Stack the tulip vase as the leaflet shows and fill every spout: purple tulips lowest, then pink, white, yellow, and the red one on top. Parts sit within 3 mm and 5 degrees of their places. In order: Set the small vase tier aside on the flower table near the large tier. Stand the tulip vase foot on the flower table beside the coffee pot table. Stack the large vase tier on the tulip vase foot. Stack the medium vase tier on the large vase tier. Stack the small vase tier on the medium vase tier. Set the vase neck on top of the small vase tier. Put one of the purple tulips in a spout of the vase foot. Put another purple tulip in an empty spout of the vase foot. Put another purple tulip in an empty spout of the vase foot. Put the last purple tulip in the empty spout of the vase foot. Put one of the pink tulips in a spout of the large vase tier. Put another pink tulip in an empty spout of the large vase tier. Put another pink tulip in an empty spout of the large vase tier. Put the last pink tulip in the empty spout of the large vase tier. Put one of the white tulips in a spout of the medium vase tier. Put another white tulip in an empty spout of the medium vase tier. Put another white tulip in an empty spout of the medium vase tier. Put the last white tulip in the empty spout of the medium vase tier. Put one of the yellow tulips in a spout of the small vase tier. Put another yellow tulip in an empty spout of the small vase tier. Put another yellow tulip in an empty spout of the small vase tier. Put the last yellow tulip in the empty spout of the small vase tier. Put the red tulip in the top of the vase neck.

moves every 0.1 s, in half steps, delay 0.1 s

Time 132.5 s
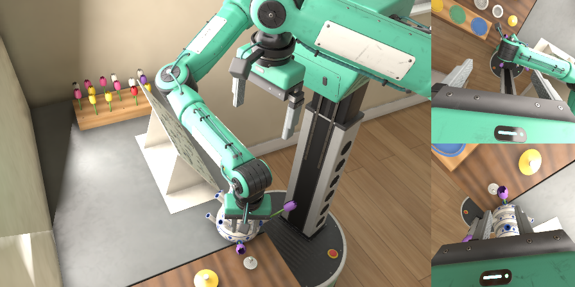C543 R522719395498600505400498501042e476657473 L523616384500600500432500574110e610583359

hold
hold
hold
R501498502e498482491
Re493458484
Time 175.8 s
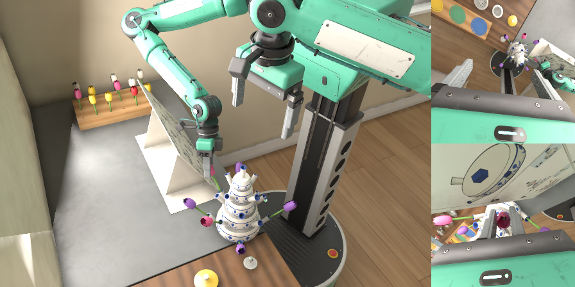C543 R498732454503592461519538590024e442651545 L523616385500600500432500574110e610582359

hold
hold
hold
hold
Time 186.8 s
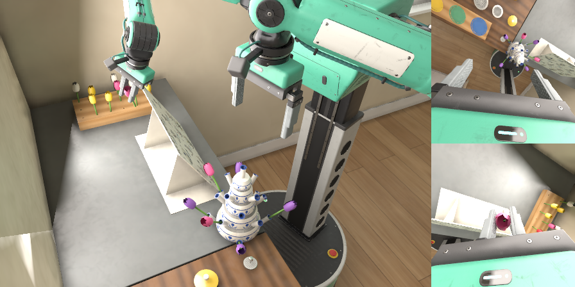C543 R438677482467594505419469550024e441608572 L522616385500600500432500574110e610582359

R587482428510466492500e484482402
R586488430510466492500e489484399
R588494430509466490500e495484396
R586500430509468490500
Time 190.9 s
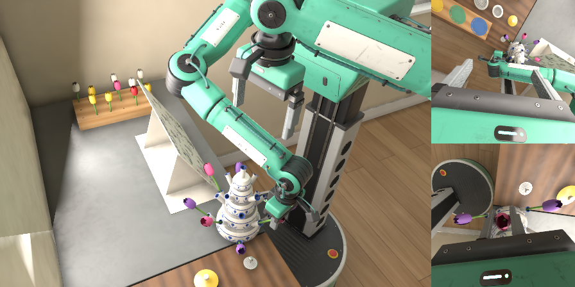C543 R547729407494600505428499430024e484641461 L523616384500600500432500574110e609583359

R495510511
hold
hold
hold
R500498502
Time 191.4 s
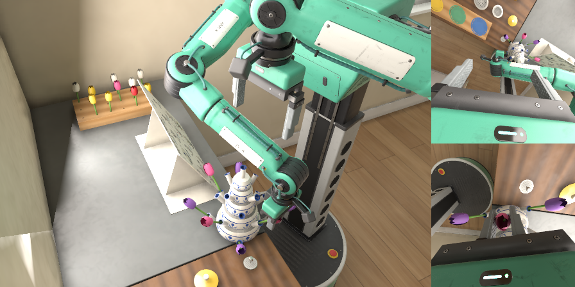C543 R545732409494600505428499430024e483642462 L523616384500600500432500574110e609583359

hold
R497498503
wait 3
R500500502500500500518
hold
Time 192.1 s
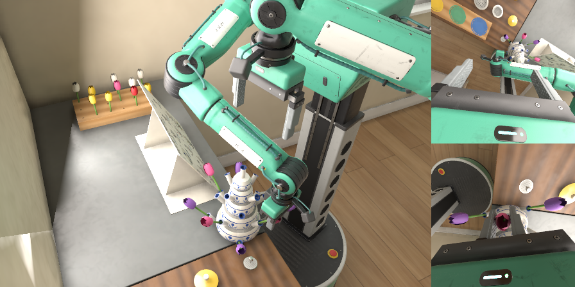C543 R545732409494600505428499430024e482642463 L523616384500600500432500574110e609583359

hold
hold
R501488502
R503470503e497480497
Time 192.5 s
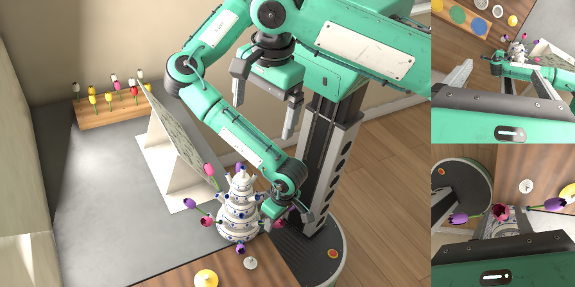C543 R545732409494600505428499430042e483642463 L523616384500600500432500574110e609583359

R503452503e495468495
R504438501
R503430515500504500500
R501426541500510502500
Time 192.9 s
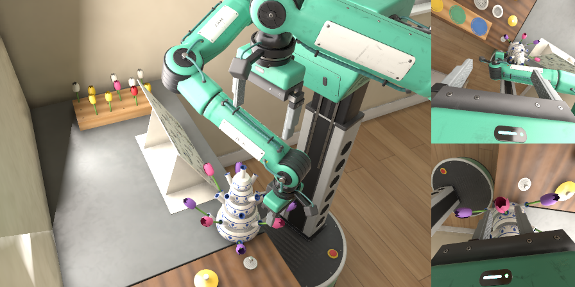C543 R546723408494600505428499430042e481636462 L523616384500600500432500574110e609583359

R494430568499518504500
R490436586499524504500e456458529
R482448596499530506500e450462538
R473462600499532506500e446470545
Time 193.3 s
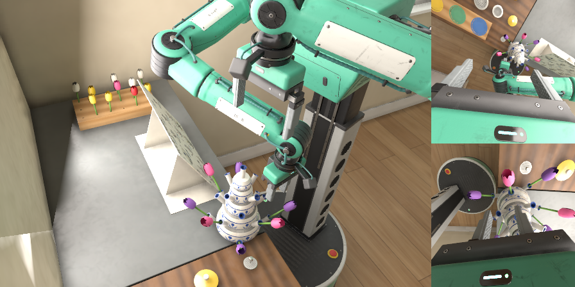C543 R545709421493600504421497439042e473627466 L523616384500600500432500574110e609583359

R461480598499536506500
R450498591498538508500
R444514583496538507500
R441528577496538507500
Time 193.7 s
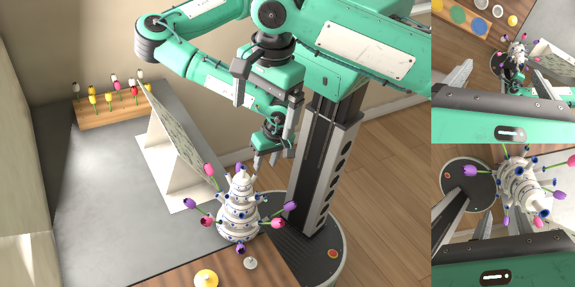C543 R537704440489599504408492462042e462623477 L523616384500600500432500574110e610583359

R440540572496538507500
R439552568496538507500e458524564
R441560566494538507500
R444566565494536507500
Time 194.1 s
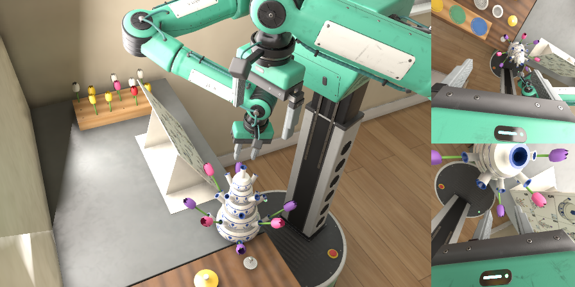C543 R524712455485599504402486489042e452627490 L523616384500600500432500574110e610583359

R447570568494536507500
R451572569494536507500
R455570572492534506500
R456570574492532506500e482540578
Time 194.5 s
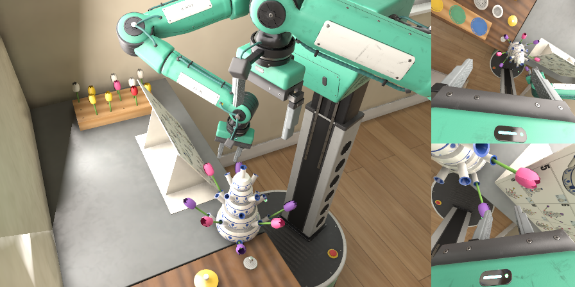C543 R512727469482598504403481517042e446637505 L523616385500600500432500574110e610583359

R458566576492532506500e484538585
R461562579492532506500e491558611
R464558586492532506500e495558626
R465552590493530504500e506550635
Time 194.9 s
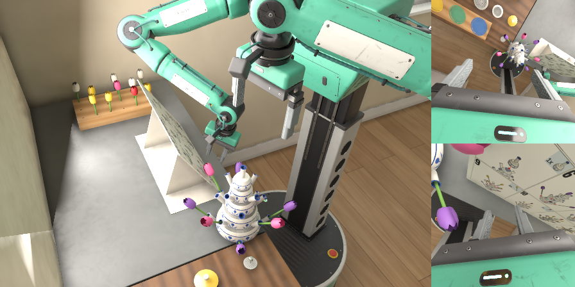C543 R502742485478598503411479540042e442647526 L523616384500600500432500574110e610583359

R466546593493528504500e512536634
R465542597492528506500e519526640
R465534599492530506500e520506634
R464528601492530506500e520488618
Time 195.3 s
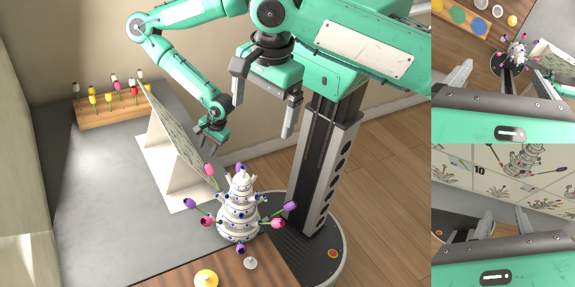C543 R494752505476597503423479560042e444656555 L523616385500600500432500574110e610583359

R462520600492528506500e522474610
R462510600492528506500e532468620
R458500599490528506500
R454490600490530506500
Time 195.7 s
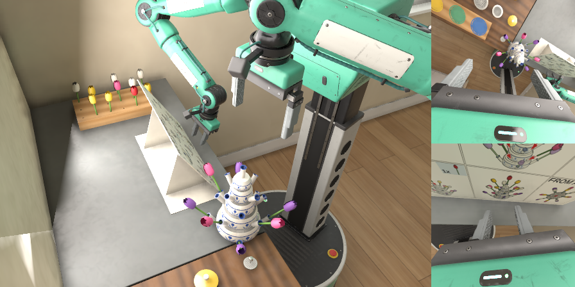C543 R486757526472596503438480576042e450652581 L522616385500600500432500574110e610583359

R449480595491528504500
R447468588491528504500
R444460583490528506500
R441454577490526506500
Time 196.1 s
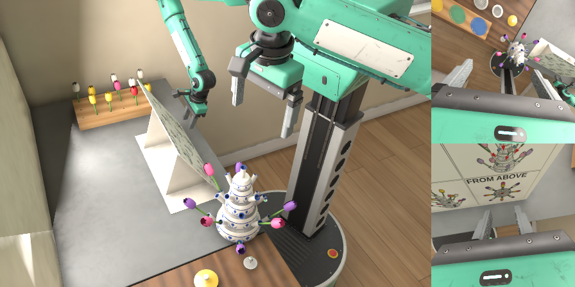C543 R475753547470595503457484589042e458636603 L522616385500600500432500574110e609583359

R438448572492524506500
R435444569493526504500
R430442562491524504500e569434557
R426442555490524506500
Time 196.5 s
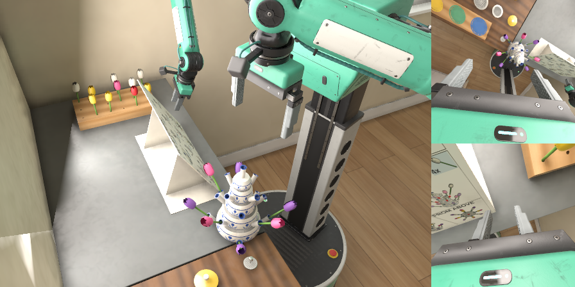C543 R461743563467594503475488596042e471619619 L522616385500600500432500574110e609583359

R421444549490522506500
R415446546493522504500
R410450541493522504500
R407460536491520504500
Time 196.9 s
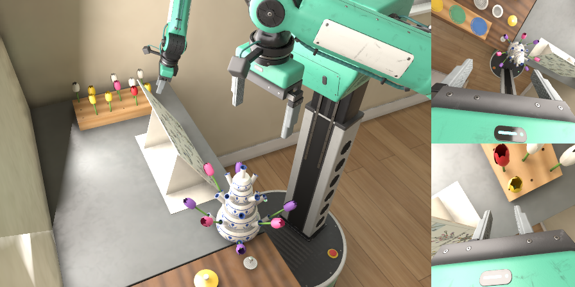C543 R444731574465594503492494600042e484608628 L523616385500600500432500574110e609583359

R402470533491520504500
R397482527493518504500e485514492
R400494522495514503500e476524488
R410504516
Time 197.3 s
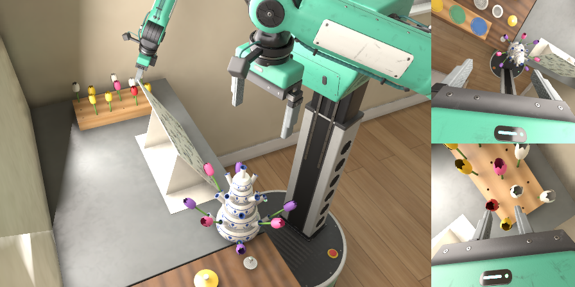C543 R422725581463593502507500600042e485606628 L522616385500600500432500574110e609583359

R429508512
R451508507
R474506506
R491500504
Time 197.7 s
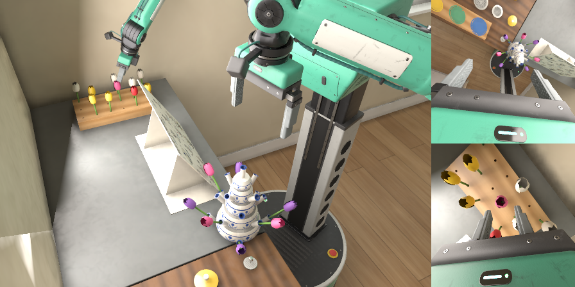C543 R406727583463593502510501600042e479611625 L522616385500600500432500574110e609583359

hold
R504498499500500502500
hold
hold
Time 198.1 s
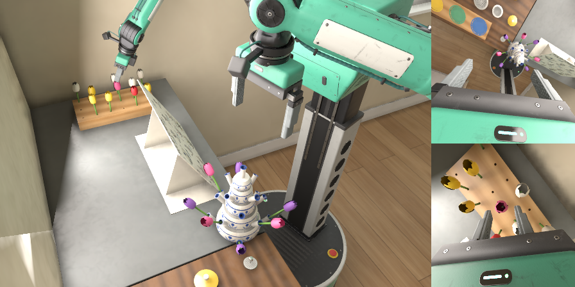C543 R404728584462593502510502600042e478611624 L523616385500600500432500574110e610583359

hold
hold
hold
R507496497
hold
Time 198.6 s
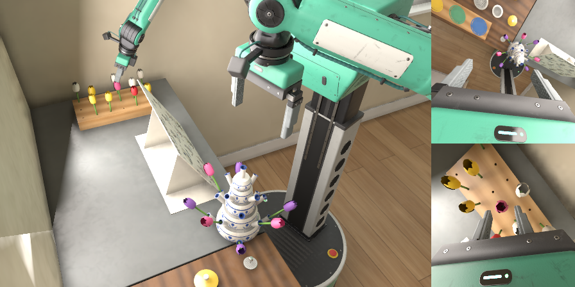C543 R405728584462593502510502600042e478611624 L522616385500600500432500574110e609583359

hold
hold
R498512500500500498500
R495528497500500498497
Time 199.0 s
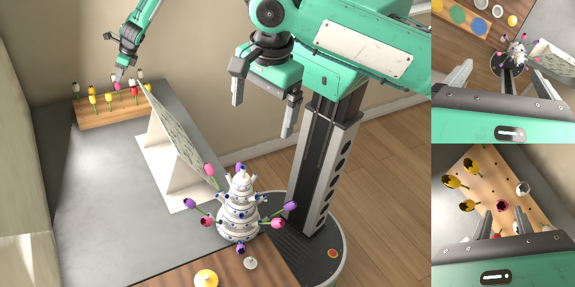C543 R405728583462593502510502600042e478611625 L522616385500600500432500574110e609583359

R490538498500500498500
R487540501500502498497
R487536501
R490528500500500500497
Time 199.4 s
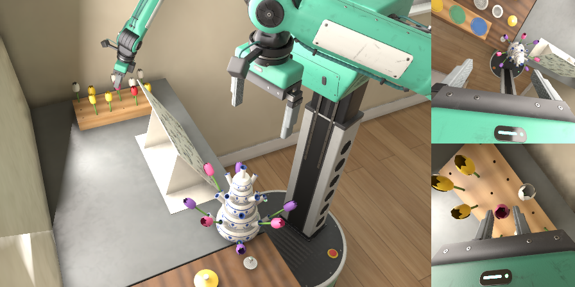C543 R402736583464593503510501599036e473615621 L522616385500600500432500574110e609583359

R494522501
R496520501501500502497
R498510500
R500502500500500500497
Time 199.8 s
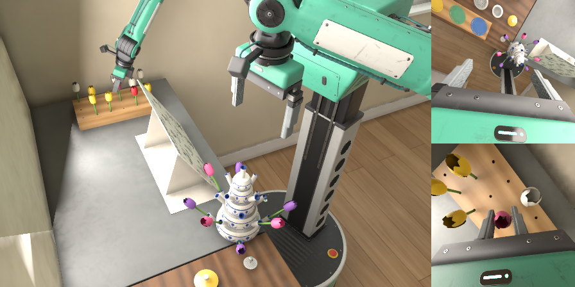C543 R400742583463593503510501599030e470619618 L522616385500600500432500574110e610583359

hold
hold
R502496499500500500497
R502494499
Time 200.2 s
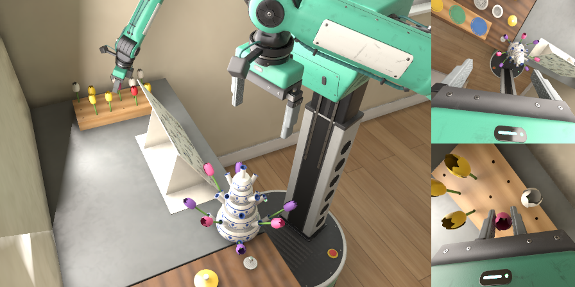C543 R400742583464593503510501599027e469619618 L522616385500600500432500574110e610583359

R502480500500500500496
R502460500500500502509
R500440500500500502497
R501428496500498500496
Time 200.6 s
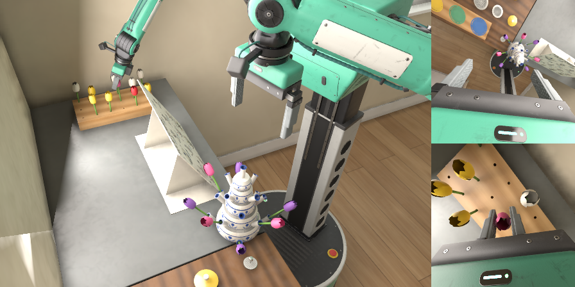C543 R400737583463593503510501599025e471618619 L522616385500600500432500574110e609583359

R508424475502492499509
R518426451502484499497
R531436429505474497500
R547448421507466496500e509498506
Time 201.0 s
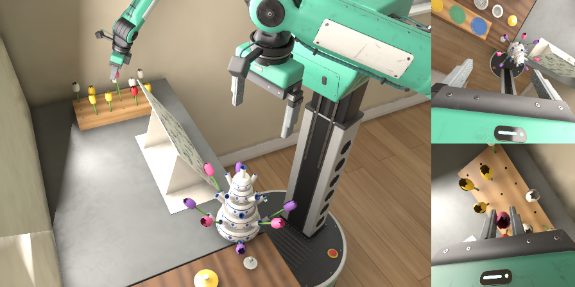C543 R402721576464593501502500600023e477612623 L522616385500600500432500574110e610583359

R562460426507462496496e512498509
R575468442505460497509
R587480461505460497500
R594490477505460497500
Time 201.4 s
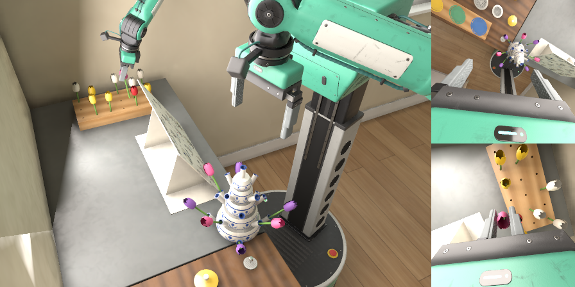C543 R415713562467594496474495596022e480610626 L522616385500600500432500574110e609583359

R600498486504460499500
R600504493504462499500
R597512496504462499500
R594518495504460499500e519486508
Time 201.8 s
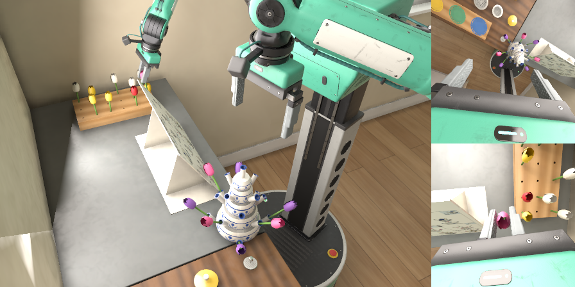C543 R436714560470595491447491585023e486604629 L522616385500600500432500574110e609583359

R589522490502460500500
R585526487502462500500
R580532482504462501500
R573536476504462501500
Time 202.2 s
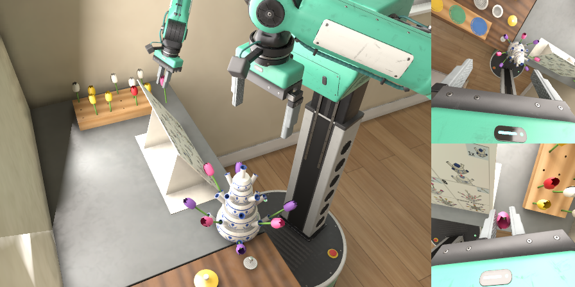C543 R454719558473595485425490566023e489602630 L522616385500600500432500574110e609583359

R567538466501460502500
R566538462501460502500
R565538458503462505500
R563536451503462505500
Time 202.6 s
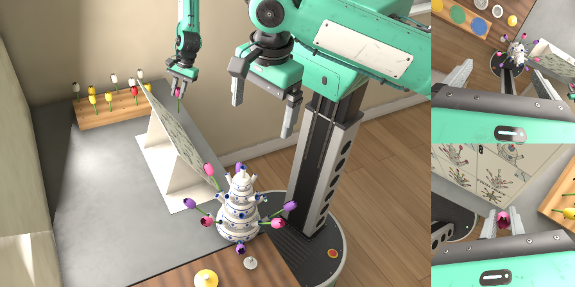C543 R468728550477595479410487541023e482607627 L522616385500600500432500574110e609583359

R561534442501460504500
R560532438501460506500
R561528432501462506500
R563524424501462506500
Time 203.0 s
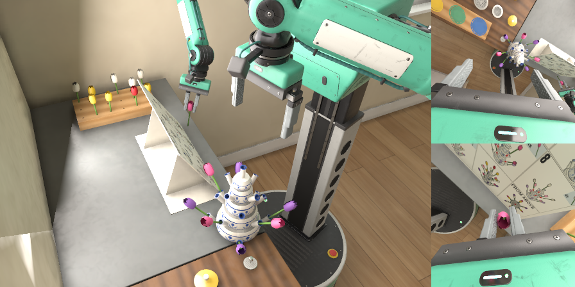C543 R481735538480594473402482513023e471619619 L522616385500600500432500574110e609583359

R562518420500462508500e441580427
R561512416500462508500
R558506411500462508500
R560504409500460508500
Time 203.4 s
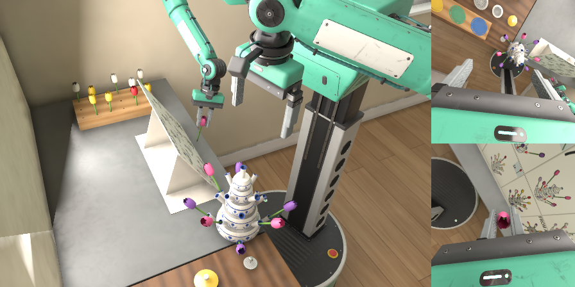C543 R493739520483593468404477485023e459636604 L522616385500600500432500574110e609583359

R556498408498462510500
R555492406498462510500e466566391
R548486407498462510500e469552386
R544480408497462512500e475542385
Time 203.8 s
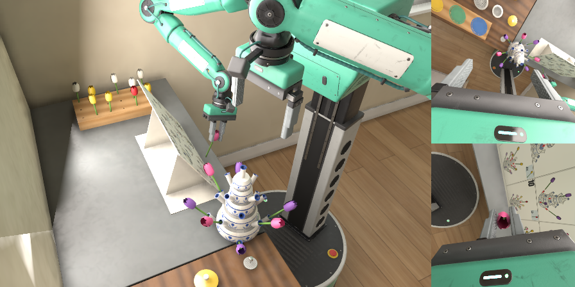C543 R505739500486592463414470459023e451652583 L523616385500600500432500574110e609583359

R541474411497462512500e481532389
R538470414497462512500e484520392
R535468420497462514500e486508394
R536466424497464514500e488500394
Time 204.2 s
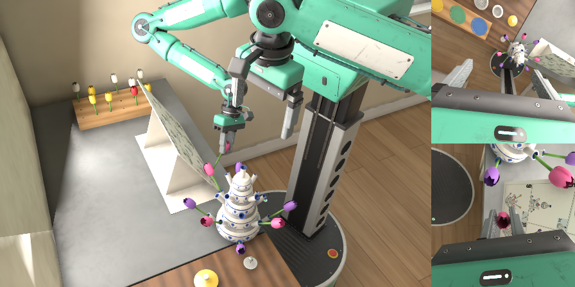C543 R513733481489590458432462438023e447660559 L523616385500600500432500574110e609583359

R540466433495464513500
R545466439495464513500
R554474453494464515500
R566480464494464515500e519508402
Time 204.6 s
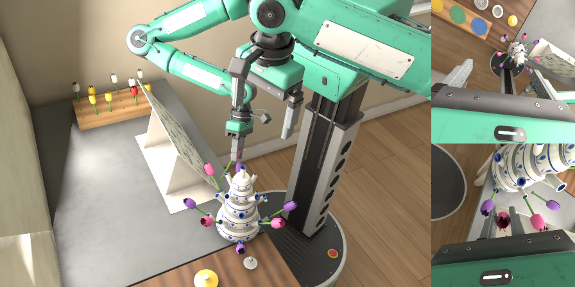C543 R522726466492588452455454424023e446660538 L523616385500600500432500574110e609583359

R584486474494464515500
R597486481496466516500
R593486487497476512500
R563488492499488506500
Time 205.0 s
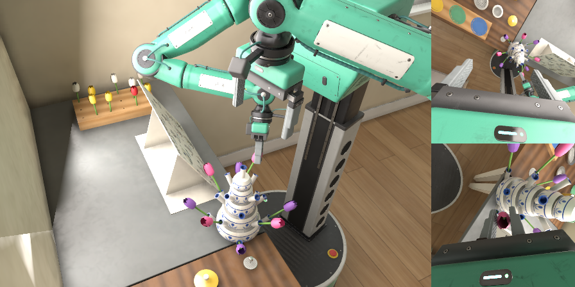C543 R540723461495585448481448417023e452665516 L523616385500600500432500574110e610583359

R525494498
hold
R499500504498500500500
hold
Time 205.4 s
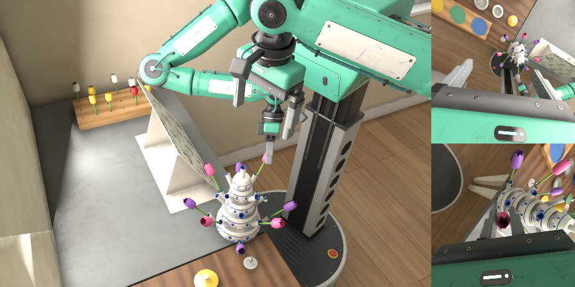C543 R546722460495585447484447417023e458669508 L523616384500600500432500574110e610583359

hold
hold
hold
hold
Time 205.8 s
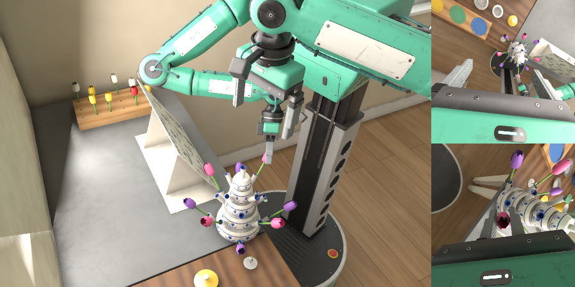C543 R546722460495585447484447417023e458669508 L523616384500600500432500574110e610583359

R499500504
hold
hold
hold
R503498503505492505500
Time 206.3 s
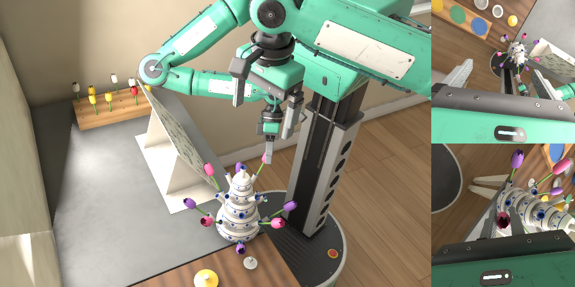C543 R546722460495585447484447417023e458669508 L523616385500600500432500574110e610583359

R505498503508486508500
R506498501508484508500
R506498501508486508500
R505498503508486508500e501476471
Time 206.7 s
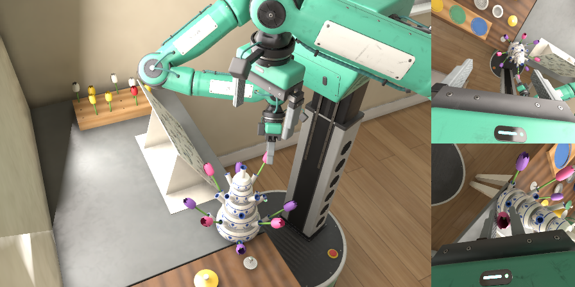C543 R546722460496587451495451413023e458667504 L523616384500600500432500574110e610583359

R505498503506486508500
R506498501507486506500
R508498502509486506500
R505498503508486508500
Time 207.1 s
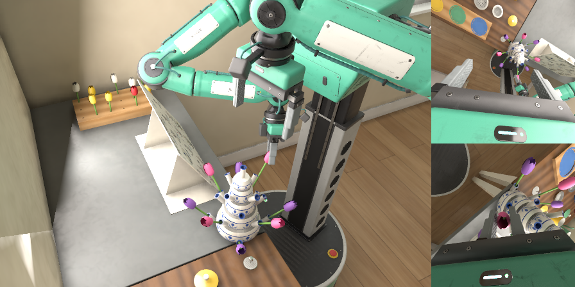C543 R548722460496590456506456410023e459663499 L523616385500600500432500574110e610583359

R505498503506486508500
R505498503506484508500
R503498503508486508500
R503498503508486508500
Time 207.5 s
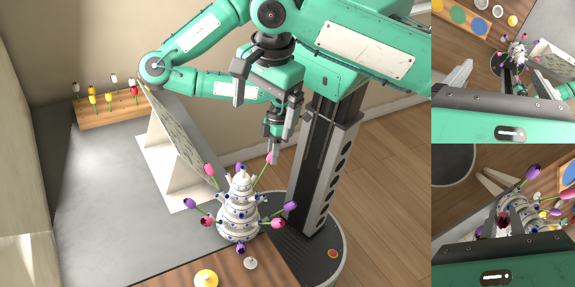C543 R549722460495592460519462410023e460659493 L523616384500600500432500574110e610583359

R506498501506486508500
R506498501506486508500
R505498503507486506500
R505496503509486506500
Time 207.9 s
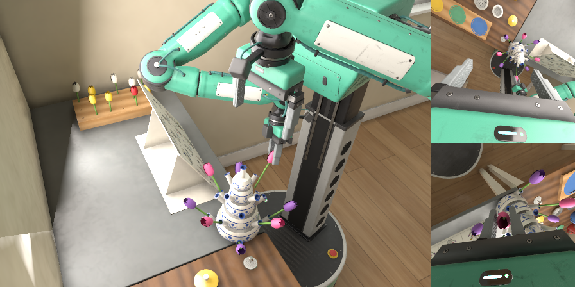C543 R550722460494593465530468410023e462656488 L523616384500600500432500574110e610583359

R505498503508486508500
R505498503506486508500
R503498503506486508500
R504498501506484508500
